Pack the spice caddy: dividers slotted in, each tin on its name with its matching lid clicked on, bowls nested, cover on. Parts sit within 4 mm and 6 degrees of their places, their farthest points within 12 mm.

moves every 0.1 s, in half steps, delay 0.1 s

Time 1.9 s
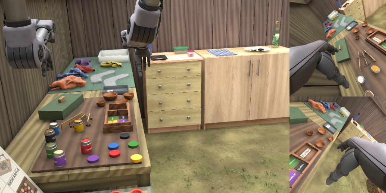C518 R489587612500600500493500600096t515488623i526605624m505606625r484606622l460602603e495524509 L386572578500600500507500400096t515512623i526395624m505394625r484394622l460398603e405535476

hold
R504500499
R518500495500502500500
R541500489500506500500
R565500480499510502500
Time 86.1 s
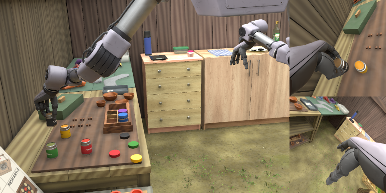C518 R620589631500600500470500595096t515488623i526605624m505606625r484606622l460602603e649562533 L394613556500600500576500435035t515478624i523429626m505428625r488459557l473461552e464545480

L584498561r500499499l500499499
L584500561500500500500t505467489m500517494r500499499
L584500561r500499499
L584500561
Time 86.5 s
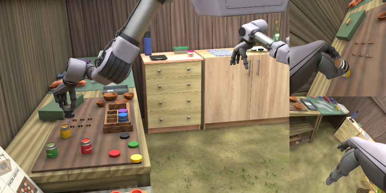C518 R620589631500600500470500595096t515488623i526605624m505606625r484606622l460602603e649562533 L413612569500600500576500435035t515478624i523428626m505428625r488458556l472460551e476554485

L584498561t503468489i499518495
L586500562
L584500561
L584500561
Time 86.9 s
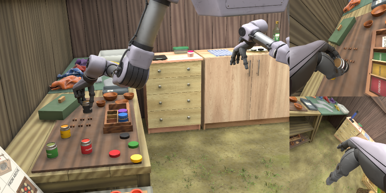C518 R620589631500600500470500595096t515488623i526605624m505606625r484606622l460602603e649562533 L429612580500600500576500435035t515478624i523428626m505428625r488457556l472460551e487560492

L586500562t504467489i498519495
L586500560
L583500558
L581502558
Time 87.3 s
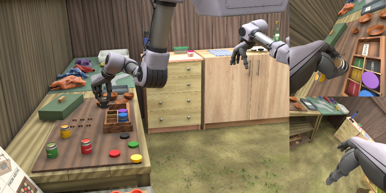C518 R620589631500600500470500595096t515488623i526605624m505606625r484606622l460602603e649562533 L450612594500600500576500435035t515478624i523429626m505428625r488457556l472460551e508564507

L577516555
L563530546
L534536525
L510532507
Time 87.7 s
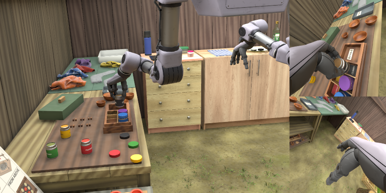C518 R620589631500600500470500595096t515488623i526605624m505606625r484606622l460602603e649562533 L464616604500600500576500435035t515478624i523429626m505428625r488457556l472460551e518563515

L499520498
L498508499
hold
hold
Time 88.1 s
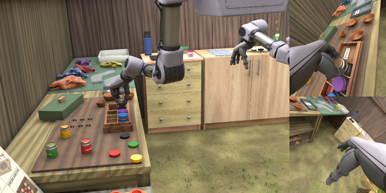C518 R620589631500600500470500595096t515488623i526605624m505606625r484606622l460602603e649562533 L465621605500600500576500435035t515478624i523429626m505428625r488457556l472460551e518563516

hold
L501508498501500498500
L503518497503500497500
L501530496
L501538498
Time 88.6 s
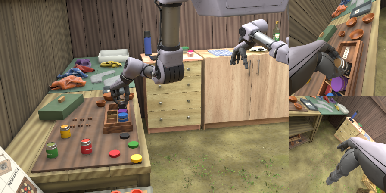C518 R620589631500600500470500595096t515488623i526605624m505606625r484606622l460602603e649562533 L465623604501600501576500435035t515478624i523429626m505428625r488457556l472460551e518563515

L500536500
L500528500
L500516500
L500508500t503475493i499514497m500513496
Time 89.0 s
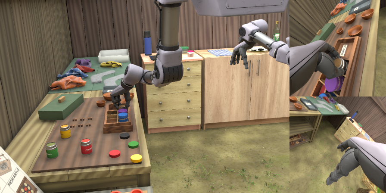C518 R620589631500600500470500595096t515488623i526605624m505606625r484606622l460602603e649562533 L465631604501600501576500435035t515478624i523429626m505428625r488457556l472460551e517563516

Lt501491499i500505499m500505499
Lt500501500i500499500m500499500
L500498500
Li500499500m500499500
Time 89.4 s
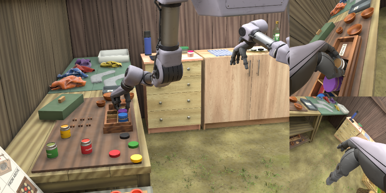C518 R620589631500600500470500595096t515488623i526605624m505606625r484606622l460602603e649562533 L465631604501600501576500435039t515481625i523427626m505427625r488457556l472460551e517563516

Lt500500499i500499500m500499500
Lt500502500i500497500m500497500
Lt500506500i501494500m500493500r500501503l500501502
Lt500506500r500501505l500501504
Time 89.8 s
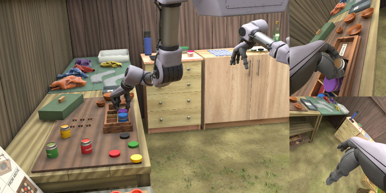C518 R620589631500600500470500595096t515488623i526605624m505606625r484606622l460602603e649562533 L465631604501600501576500435043t515482624i523425626m505424626r488457556l472460551e517563516

Lt500503500m500497500r500501505l500501504
L500498500m500501500r500501506l500501505
L500484500t500499500r500501505l500501504
L501468496t500501500i500499499m500500499r500501504l500501504
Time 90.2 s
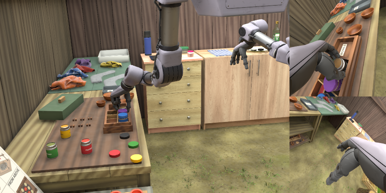C518 R620589631500600500470500595096t515488623i526605624m505606625r484606622l460602603e649562533 L465630604501600501576500435051t515486624i523421626m505420626r489459563l473461557e517563516

L502458473500496500500t500502500i500498499m500498499
L504456445499492502500i500498500m500497500
L508470417499488502500r500500501
L511490401498484499500
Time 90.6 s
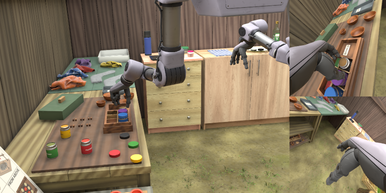C518 R620589631500600500470500595096t515488623i526605624m505606625r484606622l460602603e649562533 L466622596500600502578501438054t515488624i524419625m505418625r489460565l473462560e521565505

L510500390498482499500
L510502390498484501500
L510502390498484501500
L509506394500484500500
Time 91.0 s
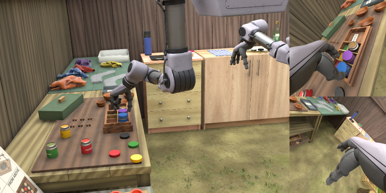C518 R620589631500600500470500595096t515488623i526605624m505606625r484606622l460602603e649562533 L468621573500600501585500448055t515488624i524418626m505418625r489460566l473462560e526565485

L508528406500486500500
L506550425498488499500
L505554456
L503544484
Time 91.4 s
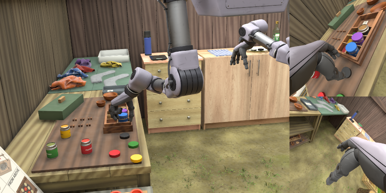C518 R620589631500600500470500595096t515488623i526605624m505606625r484606622l460602603e649562533 L469628555500600500590500457055t515488624i524418626m505418625r489460566l473462560e527562472

L500526500
L499510502
hold
hold
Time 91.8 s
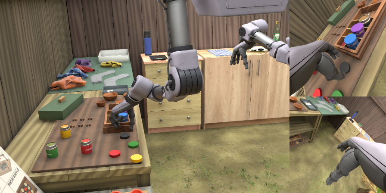C518 R620589631500600500470500595096t515488623i526605624m505606625r484606622l460602603e649562533 L469633554500600500590500457055t515488624i524418626m505418625r489460566l473462560e526562473

L500510500
L500522500
L500534500
L500540500
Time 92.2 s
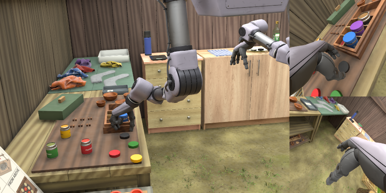C518 R620589631500600500470500595096t515488623i526605624m505606625r484606622l460602603e649562533 L469636554500600500590500457055t515488624i524418626m505418625r489460566l473462560e526562473

L500536500
L500526500t500498500i500502500m500502500
L500514500t500494500i500505500m500505500
L500506500m500505500
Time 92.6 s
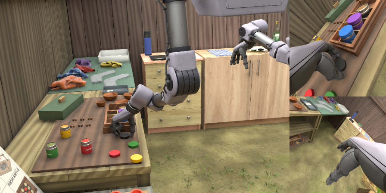C518 R620589631500600500470500595096t515488623i526605624m505606625r484606622l460602603e649562533 L469643554500600500590500457051t515486624i523420626m505420625r489460566l473462560e524563476

L500502500i500505500m500505500
Lt500496500i499506500m500505500
Lm500505500
Lt500496500i499506500m500505500
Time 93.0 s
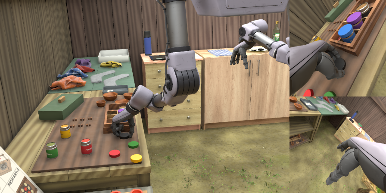C518 R620589631500600500470500595096t515488623i526605624m505606625r484606622l460602603e649562533 L469643554500600500590500457041t515482624i523426626m505426626r489460566l473462560e524563476

Lt500494499i500504499m500503499
Lt502477494i499512497m500510496r500500497l500500498
L500500500t504462486i498519494m500517493
L500486500t505458483i498522493m500520492r500500497l500500497
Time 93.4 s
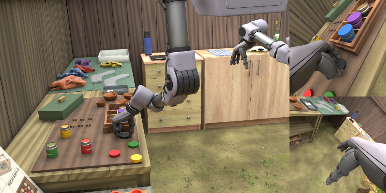C518 R620589631500600500470500595096t515488623i526605624m505606625r484606622l460602603e649562533 L469643554500600500590500457037t515479624i523427625m505428625r489460564l473462558e524563476

L500468500i498524493m500521492r500500497
L499444502t505459484r500500497l500500498
L500422508r500500497l500500498
L498418527500504500500r500500497l500500498
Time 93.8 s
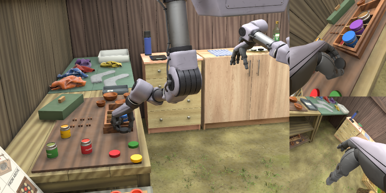C518 R620589631500600500470500595096t515488623i526605624m505606625r484606622l460602603e649562533 L469634554500600500590500457036t514479624i523427625m505428625r489460561l473462556e525562474

L496426549500508500500
L492450575500510500500i498523493r500499497l500499498
L491470593500514500500
L491486600500516500500
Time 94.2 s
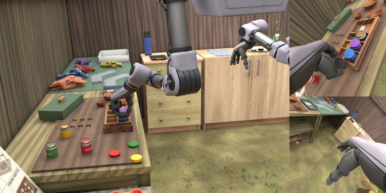C518 R620589631500600500470500595096t515488623i526605624m505606625r484606622l460602603e649562533 L468620569500600500586500450036t514479624i523428625m505428625r488459557l473461553e526564484

L491492598500514500500r500499499l500499498
L491494600500514500500
L490494601500516500500
L492494596500514500500
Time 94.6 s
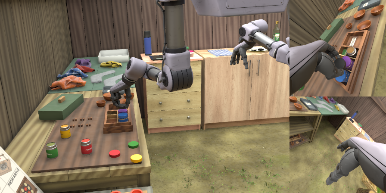C518 R620589631500600500470500595096t515488623i526605624m505606625r484606622l460602603e649562533 L466619591500600500580500440036t514479624i523428625m505428625r488458556l472460551e522565503

L493496586500512500500
L496504561500510500500
L497512530
L500512508
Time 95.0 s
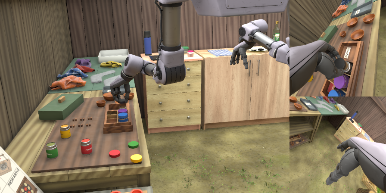C518 R620589631500600500470500595096t515488623i526605624m505606625r484606622l460602603e649562533 L466620604500600499576499435036t514479624i523428625m505428625r488458556l472460551e519563515

L499506502502500501500
hold
hold
L500500500
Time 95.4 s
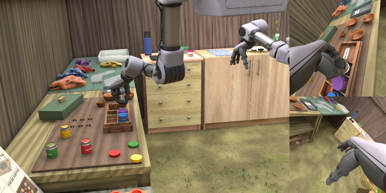C518 R620589631500600500470500595096t515488623i526605624m505606625r484606622l460602603e649562533 L466620604500600500576500435036t514479624i523428625m505428625r488458556l472460551e519563515

hold
L500502500
L500508500
L499516498
L499518498
L499518498500502500500
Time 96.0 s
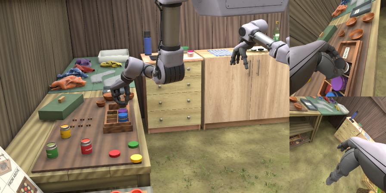C518 R620589631500600500470500595096t515488623i526605624m505606625r484606622l460602603e649562533 L465623604500600500576500435036t514479624i523428625m505428625r488458556l472460551e518563515

L500516500t506458483m500520493r500499500l500499499
L500514500
L500512500
L500514500
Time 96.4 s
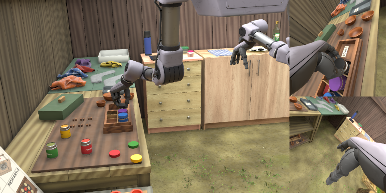C518 R620589631500600500470500595096t515488623i526605624m505606625r484606622l460602603e649562533 L465626604500600500575500434036t514479624i523428625m505428625r488457556l472460550e518563515

L500512500
L502514499
L504516495
L506520494
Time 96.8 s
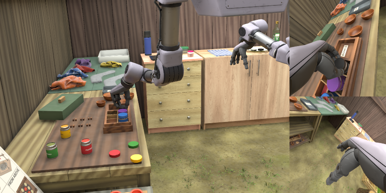C518 R620589631500600500470500595096t515488623i526605624m505606625r484606622l460602603e649562533 L465628604500600500575500434036t514479624i523428625m505428625r488457556l472460550e517563516

L507524492
L509528490
hold
L509526490
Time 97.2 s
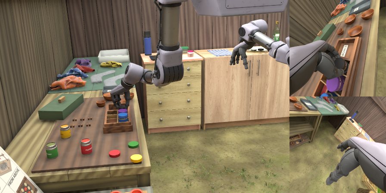C518 R620589631500600500470500595096t515488623i526605624m505606625r484606622l460602603e649562533 L465628604499600501575501434036t514479624i523428625m505429625r488457556l472460550e518563515

hold
hold
L504512495498500499500
L501500498
L500496500
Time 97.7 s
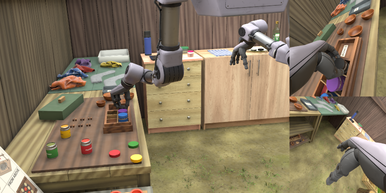C518 R620589631500600500470500595096t515488623i526605624m505606625r484606622l460602603e649562533 L465628604499600500575501434036t514479624i523428625m505429625r488457556l472460550e518563516

L499496502500500500500t504468490i499517496m500515495
L499498502t501489498i500506499m500506498
L499500502t500501500i500500499m500500499
Li500499500m500499500
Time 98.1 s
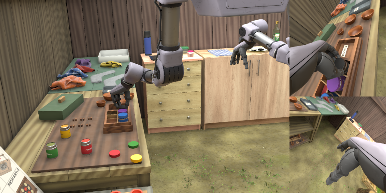C518 R620589631500600500470500595096t515488623i526605624m505606625r484606622l460602603e649562533 L465628604499600500575501434038t514481624i523427625m505428625r488457556l472460550e518563516

Lt500500499
Li500499500m500499500
L500498500t500502500i500497500m500498500
L500484500t501506500i501493500m500493500r500501503l500501503
L497470495t501505500i500496500m500495500r500501505l501502505
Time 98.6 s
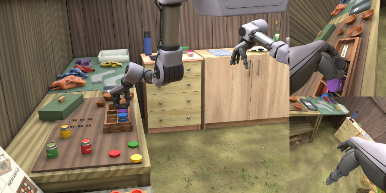C518 R620589631500600500470500595096t515488623i526605624m505606625r484606622l460602603e649562533 L465626604499600501575501434046t514484624i523423625m505424625r488457557l472460551e518563516

L488464469t501505500i501494500m500494500r500501505l501503505
L478468441r500501505l500502505
L469482417i500498500m500498500r500501504l500501504
L463496407t500500501r500502504
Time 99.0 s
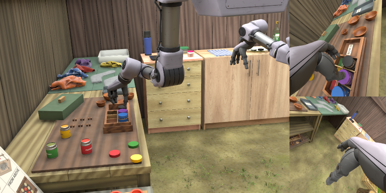C518 R620589631500600500470500595096t515488623i526605624m505606625r484606622l460602603e649562533 L461620593499600501575501434056t515489624i524417625m505418625r489459563l473463558e516565504

L463502403i500501500l500500502
L463502401t500499500
L463502403
L461504400
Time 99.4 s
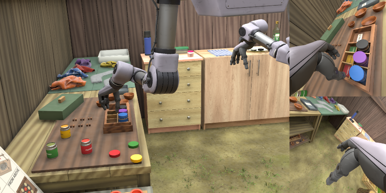C518 R620589631500600500470500595096t515488623i526605624m505606625r484606622l460602603e649562533 L452620572499600501575501434055t515488624i524418625m505418625r489460566l473463559e507564483

L461504400
L461502400
L463502403
L461502400
